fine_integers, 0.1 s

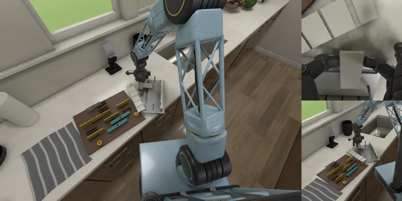R 634 195 944, 1 0 -100, 99 -17 1, 39, tips 0 -33 157, 30 99 175, 0 29 160, -30 100 175. Camera 11 196 1677, 55 -6 -83, -11 -99 0
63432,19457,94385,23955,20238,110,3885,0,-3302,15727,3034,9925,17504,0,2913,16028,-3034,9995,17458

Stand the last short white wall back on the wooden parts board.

63437,19471,95260,23960,20239,100,2431,0,-2264,15291,3034,9901,17518,0,1196,15380,-3034,9961,17477
